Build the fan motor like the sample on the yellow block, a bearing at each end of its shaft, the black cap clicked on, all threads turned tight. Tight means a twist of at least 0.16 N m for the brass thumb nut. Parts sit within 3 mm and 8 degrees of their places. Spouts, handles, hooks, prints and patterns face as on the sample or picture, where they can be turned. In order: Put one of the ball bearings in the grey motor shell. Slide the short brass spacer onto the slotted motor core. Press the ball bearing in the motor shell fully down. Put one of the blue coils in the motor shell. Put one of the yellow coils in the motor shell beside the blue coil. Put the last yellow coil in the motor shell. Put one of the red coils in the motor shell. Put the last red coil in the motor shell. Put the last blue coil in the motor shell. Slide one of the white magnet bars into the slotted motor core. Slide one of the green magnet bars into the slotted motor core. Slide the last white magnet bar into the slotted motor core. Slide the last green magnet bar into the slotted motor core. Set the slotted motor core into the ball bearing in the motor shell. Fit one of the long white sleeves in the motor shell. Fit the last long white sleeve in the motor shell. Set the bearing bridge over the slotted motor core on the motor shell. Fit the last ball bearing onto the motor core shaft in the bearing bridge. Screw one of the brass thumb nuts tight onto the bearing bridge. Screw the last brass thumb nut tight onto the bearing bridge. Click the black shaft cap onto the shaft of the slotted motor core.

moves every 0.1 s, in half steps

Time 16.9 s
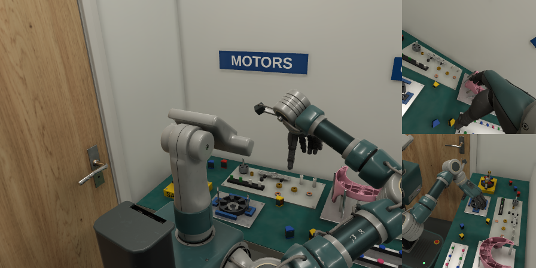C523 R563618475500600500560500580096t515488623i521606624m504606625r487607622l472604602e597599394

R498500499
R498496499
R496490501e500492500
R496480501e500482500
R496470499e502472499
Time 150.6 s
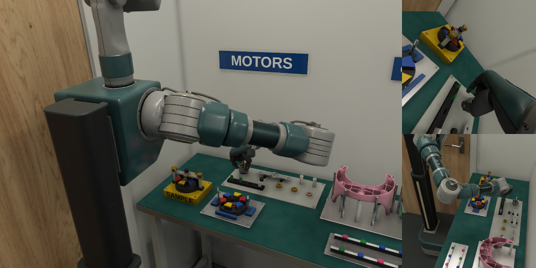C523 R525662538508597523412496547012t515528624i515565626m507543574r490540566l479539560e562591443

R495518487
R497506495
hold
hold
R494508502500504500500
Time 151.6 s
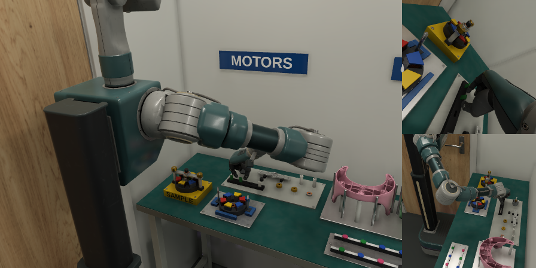C523 R524671537508597523413496549012t515527624i515565626m507543574r490540566l479539560e561595443

R498506499
R496502499
hold
R498500499
R498500499
hold
Rt500503500i500497500
Rt500506500i500495500
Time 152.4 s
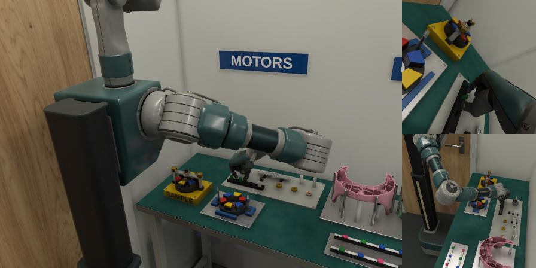C523 R524671537508597523413496549010t515529624i515564626m507543574r490540566l479539560e561596443

Ri500495500
Rt500505500i500494500
Rt501505500i501494500
Rt500504500i501494500
Rt500502499i500497499
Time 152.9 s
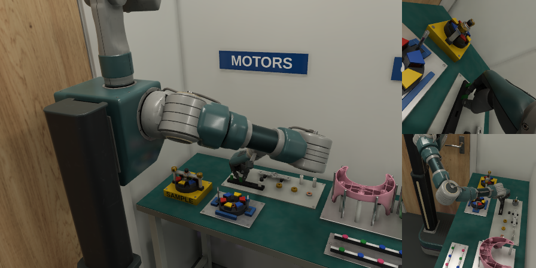C523 R524671537508597523413496549001t515534625i516558627m507543574r490540566l479539560e561596443

Rt501507498i501492497m500500498r500500498l500500499
Rt501512496i502488495m500500497r500500497l500500497
Rt501514495i502487495m500500497l501500497
R498496499t501515495m500500497r500500497
R498486499m500500497r500500497l501501497
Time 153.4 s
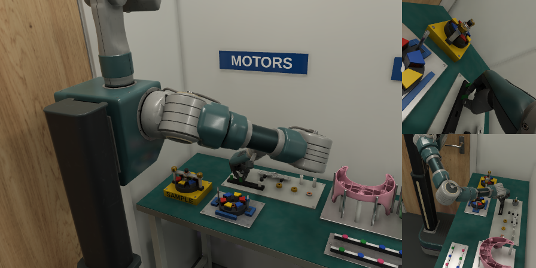C523 R524671537508597522413496549000t514535624i516557625m507543571r490540563l479539557e561596443

R498472501500504500500t502513496m500500497
R500458506500522500500m500500497r500500497
R503448512500540500500m500500497r500500497l500500498
R502450514500552500500
R502454514500556500500t502514496m500500497r500501498l500500498
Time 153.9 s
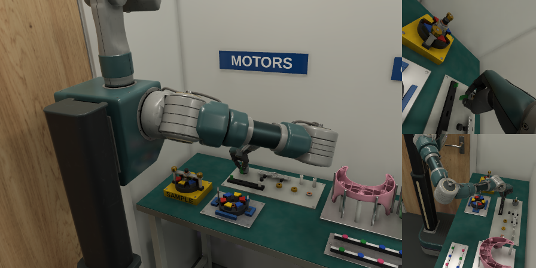C523 R525660539515597519431496572000t515535624i516557625m507544567r491540559l479540553e563590441

R500460516500558500500
R503460520500560500500
R504464522500562500500m500501498r499501499l500501499
R507470525500562500500
R510480530500562500500
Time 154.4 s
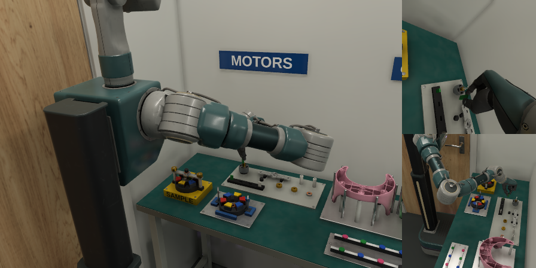C523 R528651545522597508479496598001t515535624i516557625m507545563r490541557l479541552e561594443

R513488534500560500500r500501499l500501499
R514502536500560500500
R511514534499560498500e466530559
R511526532499560498500e460532560
R510534530499558498500e456532559
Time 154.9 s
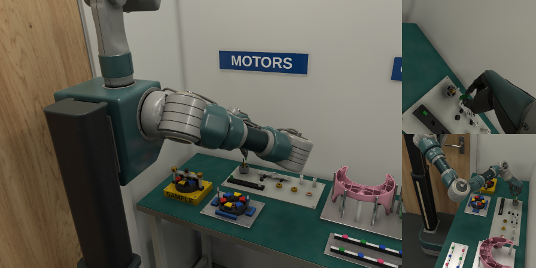C523 R532654554523597495534496594001t515535624i516557625m507545563r490542556l478542551e553602457

R509542525499548498500e459528548
R508540521501532498500
R503526512500516500500
R499508502500506500500
hold
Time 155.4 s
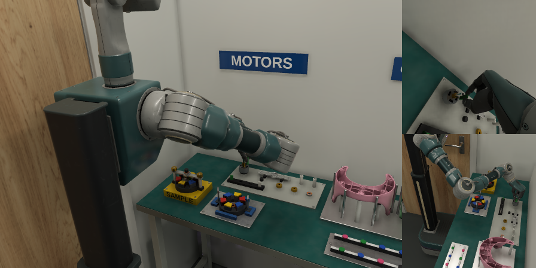C523 R533660557522597491553496585001t515535624i516557625m507545563r490542556l478542551e546607465

hold
hold
R496504501
R496508501499500502500
R496510499
R496510499
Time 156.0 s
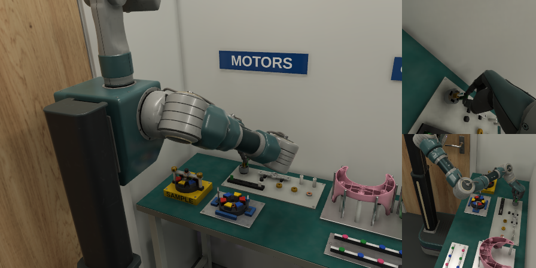C523 R533662558521597490553497585001t515535624i516557625m507545563r490542556l478542551e545608465

R496510499
R496508501
R498506501500500500500
R498508499
R498508499
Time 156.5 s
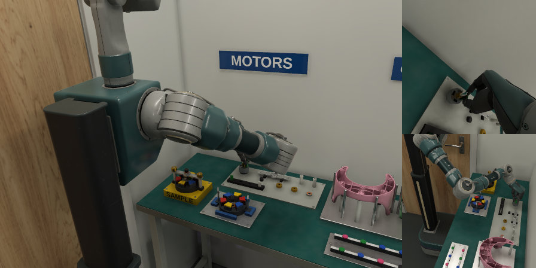C523 R533664558521597490553497585001t515535624i516557625m507545563r490542556l478542551e544609466

R498510499
R498510499
R498510499
R498498499
hold
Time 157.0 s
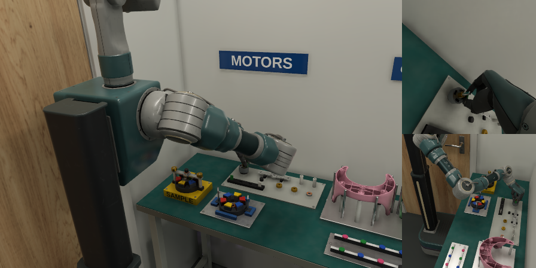C523 R532666558521597490553497585001t515535624i516557625m507545563r490542556l478542551e544609465

hold
hold
hold
hold
Rt502511497i501491497r500501500
Rt501504499i501497499
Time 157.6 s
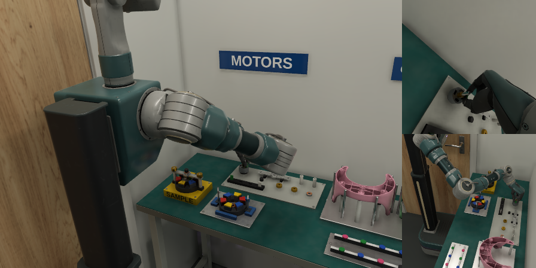C523 R532666558521597490553497585001t515535625i516557625m507545563r490542556l478542551e544609465

Rt500499500i500501500r500499500
Rt500499500i500501500r500499500
Rt500498500i500502500
Rt500498500
Rt500497500i499503500
Rt500498500m500500501l500500501
